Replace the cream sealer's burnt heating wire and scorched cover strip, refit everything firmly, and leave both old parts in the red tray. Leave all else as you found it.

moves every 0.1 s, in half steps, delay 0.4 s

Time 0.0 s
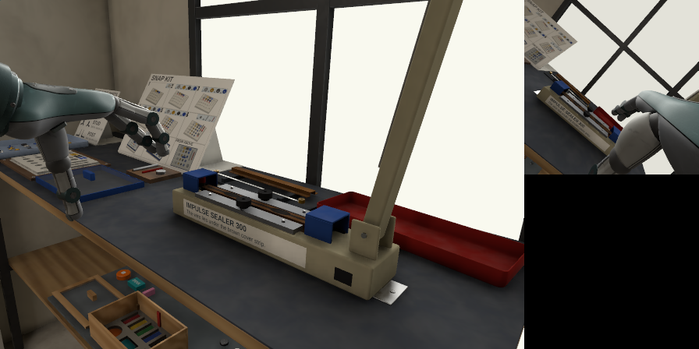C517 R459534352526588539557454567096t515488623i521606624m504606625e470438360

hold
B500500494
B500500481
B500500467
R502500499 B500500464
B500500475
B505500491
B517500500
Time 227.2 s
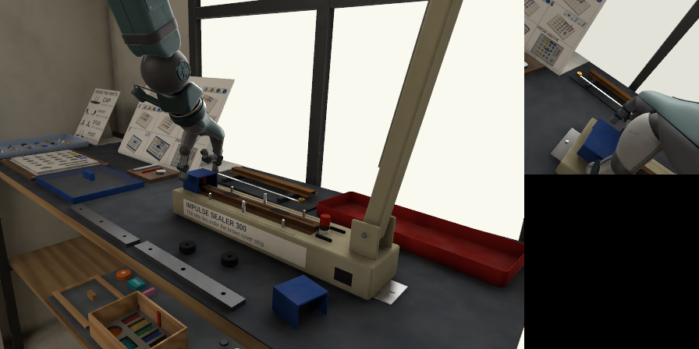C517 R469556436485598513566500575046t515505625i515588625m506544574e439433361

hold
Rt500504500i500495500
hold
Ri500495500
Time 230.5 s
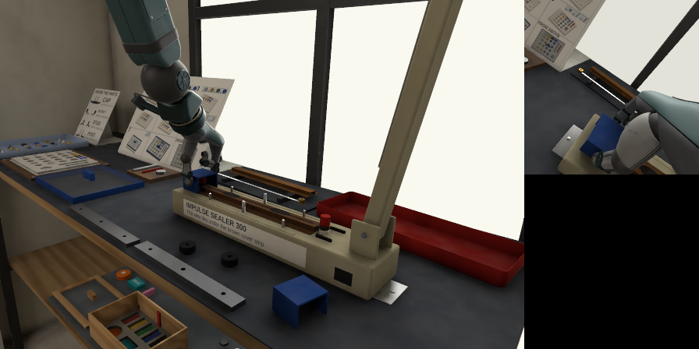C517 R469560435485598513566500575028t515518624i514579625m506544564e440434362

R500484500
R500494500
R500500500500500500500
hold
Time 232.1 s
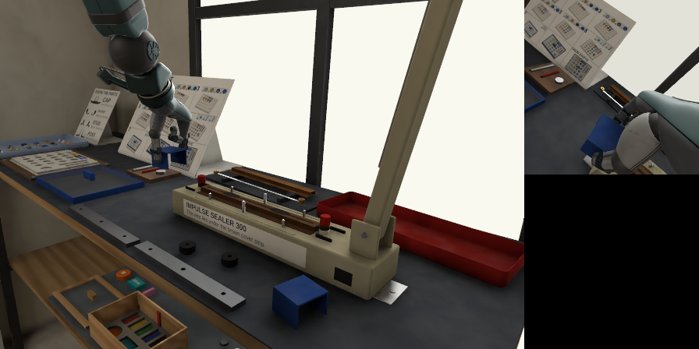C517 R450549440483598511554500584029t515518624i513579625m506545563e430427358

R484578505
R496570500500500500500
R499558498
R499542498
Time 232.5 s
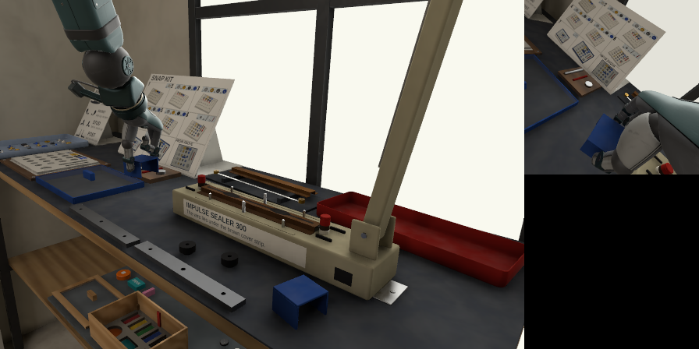C517 R435557444482598509545500589029t515518624i513579625m506545563e425431363

R500526500
R500512500
Rt501532490
hold
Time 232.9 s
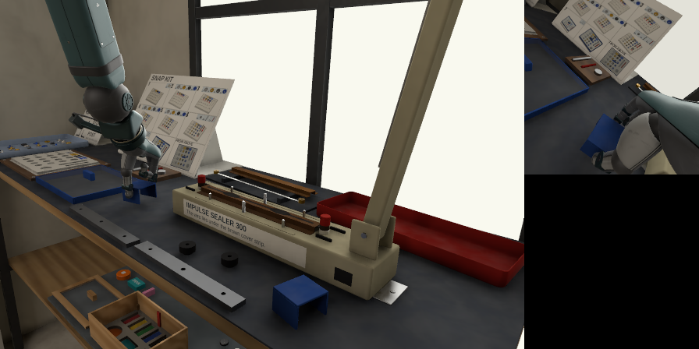C517 R434571444482598509545500590029t515518624i513579625m506545563e426440372

hold
Rt501517497i503482498
Rt501500500i500500501
Rt501498500i500502500
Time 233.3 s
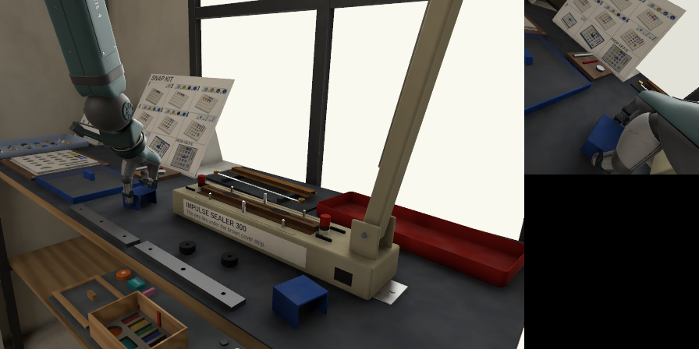C517 R434573444482598509545500590029t514518624i513579625m506545563e427443375

Rt501496500i499504500
Rt501488499i500509499m500499503
Rt501486500i501512500m500499507
Rt501491500i502505500m500498507
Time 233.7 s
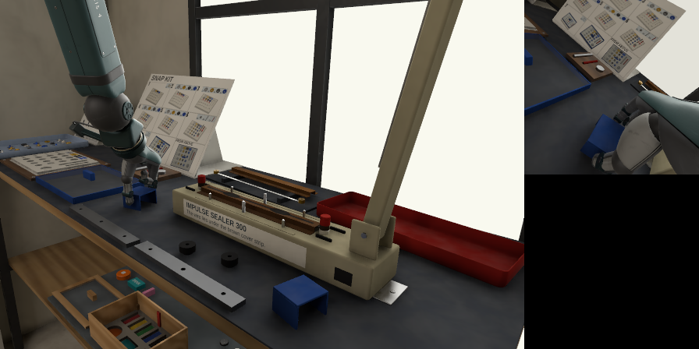C517 R434573444482598509545500590031t514517624i514581626m506545563e427443375

Rt500497500i501499500m500500507
Rt500501500m500500505
Ri500498500
Rm500500502
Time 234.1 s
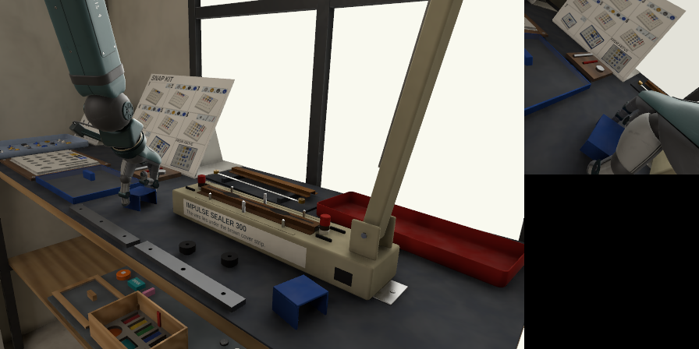C517 R434573444482598509545500590048t515505624i514592625m506544567e427443375

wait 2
R500482500
R500460500
R500436500
R502422499
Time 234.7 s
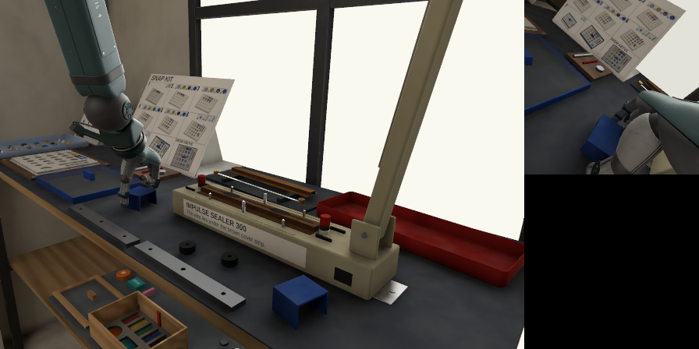C517 R434573444482598509545500589046t515505624i515588625m506543574e427443375

R508416497499500498500
R518418495498500497500
R547442489496498493500
R576472482494498487500
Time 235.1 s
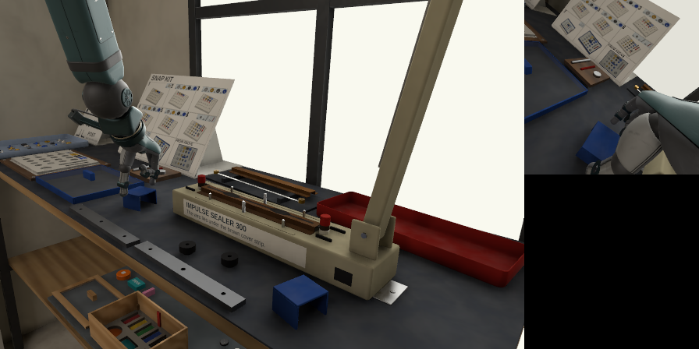C517 R434566444482598509545500589046t515505624i515588625m506543574e426437370

R593492478493498485500
R597500478493500485500
R595502477493500485500
R587504477494498487500
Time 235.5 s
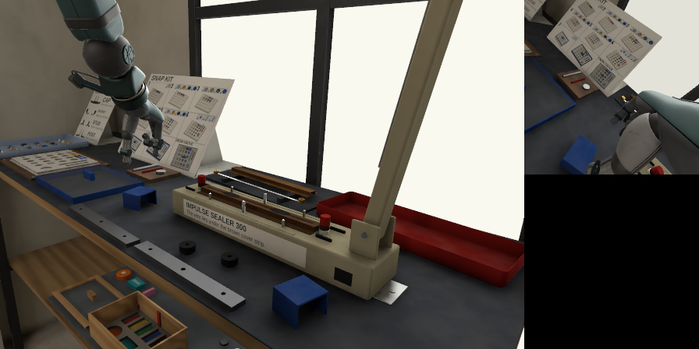C517 R439550442485599508544500590046t515505624i515588625m506543574e426428360

R569504482494498490500
R547504489496500493500
R525504494
R509502496
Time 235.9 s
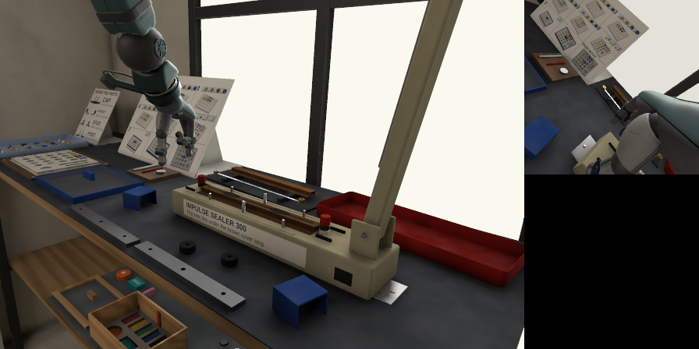C517 R459549438495600503544499590046t515505624i515588625m506543574e432428357

hold
hold
Rt500507500i500494500
Rt500513500i500488500
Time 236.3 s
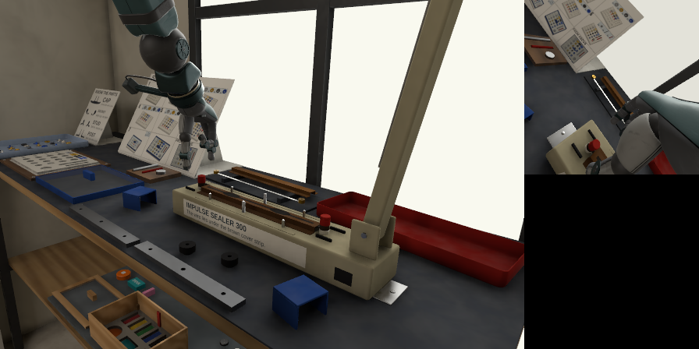C517 R469550435500600500543500590046t515505624i515588625m506543574e436429357

Ri500488500
Rt500511500i500488500
Rt500509500
Rt500508500i500495500
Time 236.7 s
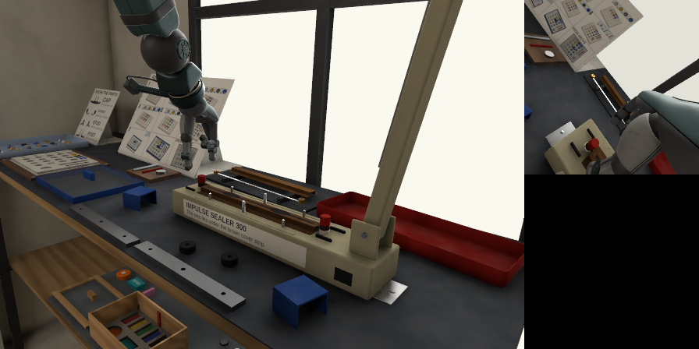C517 R470550435500600500543500590042t515508624i515585625m506543574e437429357

Rt500498500
Rt501505499i501489498m500500499
Rt500502500i500497500m500500501
Rt501510498i501491498m500500499
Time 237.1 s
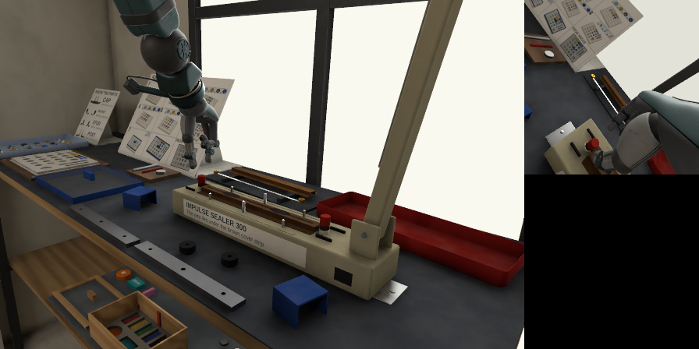C517 R470550435500600500543500590021t515521624i515572625m506543574e437429357

Rt500501501i500503501m500500501
Rt500507498i501492498m500500499
Rt499497501i499504501m500500501
hold
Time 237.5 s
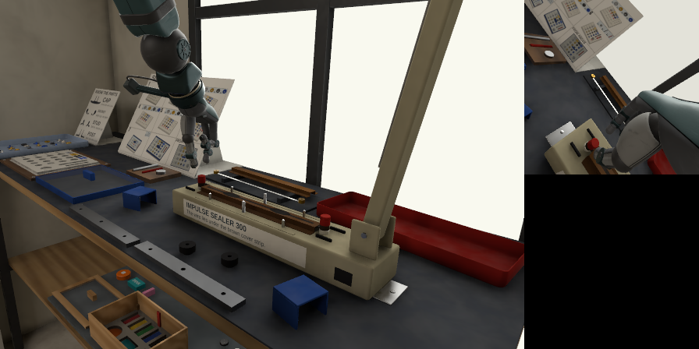C517 R470550435500600500543500590015t515525624i516566625m506543574e437429357

hold
hold
hold
hold
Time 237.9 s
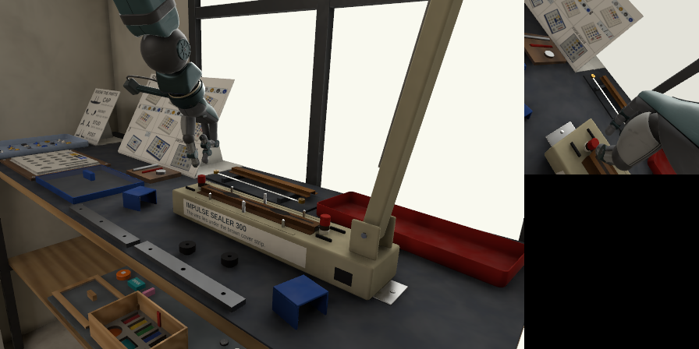C517 R470550435500600500543500590010t515529623i516564625m506543574e437429357

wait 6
R500502500
R501514502
R503528501
R504534502
R501532502
R500526500
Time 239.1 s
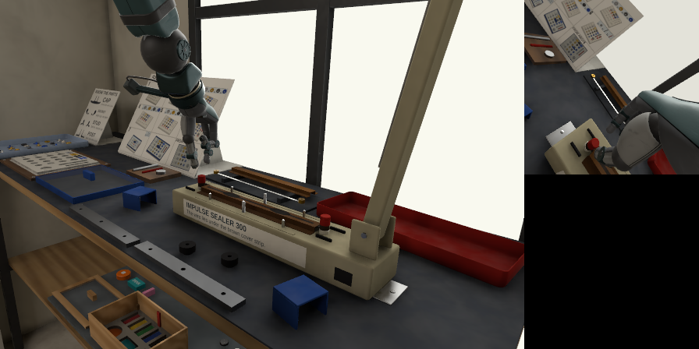C517 R470550435500600500543500590015t515526624i515568625m506543575e437429357

R500522500
hold
R500504500
hold
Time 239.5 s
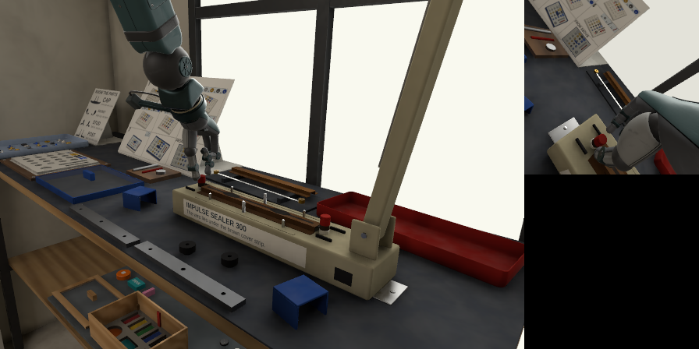C517 R470557435500600500543500590015t515526624i515568625m506543575e438432361

hold
Rt500505500i500495500
hold
Rt500505500i500495500
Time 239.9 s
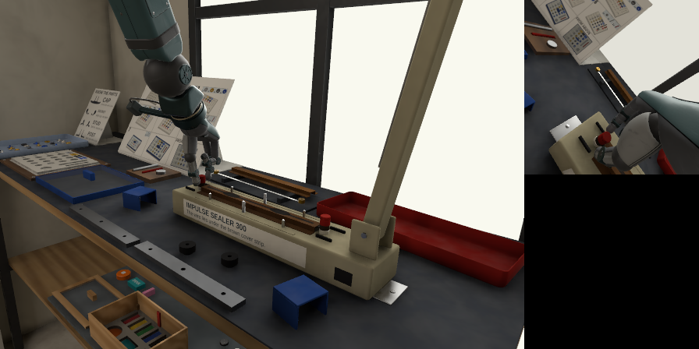C517 R470559435500600500543500590015t515526624i515568625m506543575e439434362

Rt500504500i500495500
Rt500504500i500495500
Rt500504500i500497500
Rt500504500i500500499
Rt500501500i500498499
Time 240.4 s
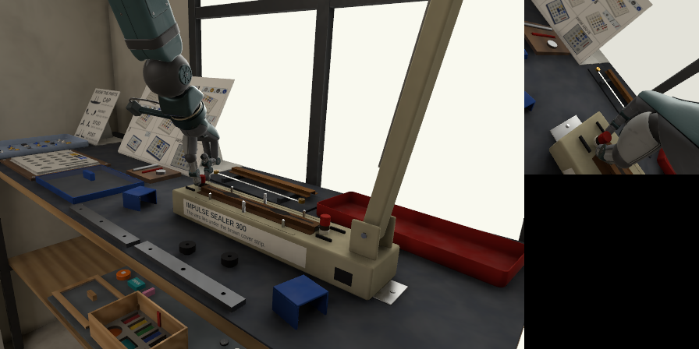C517 R470559435500600500543500590008t515530624i515563625m506543574e439434362

Rt501508497i502488496m500500498
Rt502517494i504479493m500500497
Rt503524490i505473489m500500497
Rm500500497
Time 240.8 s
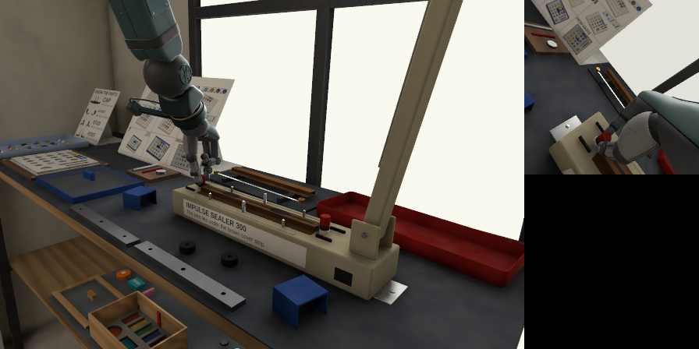C517 R470559435500600500543500590003t515534625i515562626m506543575e439434362

Rm500500497
Rm500500497
Rm500500497
hold
R500494500m500500497
R500490500
Rm500500497
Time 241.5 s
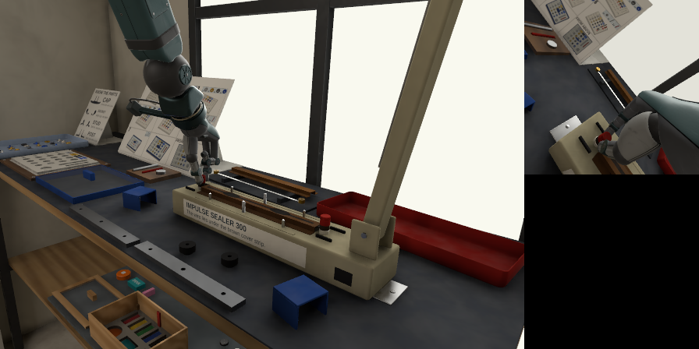C517 R470559435500600500543500590001t515536624i516559625m506544569e439434362

hold
Rm500501497
hold
Rt503521491i504477490
